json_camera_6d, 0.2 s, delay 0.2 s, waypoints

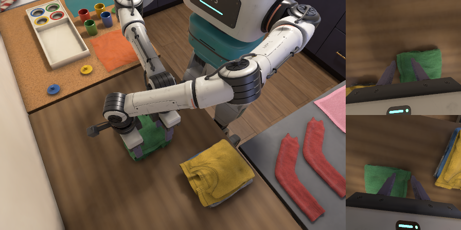R -33 57 831, -2 52 85, 54 72 -43, 55. L -133 111 798, 3 50 86, -54 -72 44, 55. Base. Camera 808, -1 -51 -86
{"right": {"position": [-0.033, 0.057, 0.831], "rotation": [0.841, -0.452, 0.298, 0.541, 0.722, -0.431], "gripper": 0.055}, "left": {"position": [-0.133, 0.111, 0.798], "rotation": [-0.842, 0.478, -0.250, -0.539, -0.721, 0.435], "gripper": 0.055}, "base": [0.000, 0.000, 0.000]}

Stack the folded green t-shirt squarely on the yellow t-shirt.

{"right": {"position": [-0.042, 0.050, 0.849], "rotation": [0.841, -0.460, 0.285, 0.541, 0.737, -0.405], "gripper": 0.055}, "left": {"position": [-0.142, 0.105, 0.816], "rotation": [-0.844, 0.468, -0.260, -0.536, -0.740, 0.406], "gripper": 0.055}, "base": [0.000, 0.000, 0.001]}
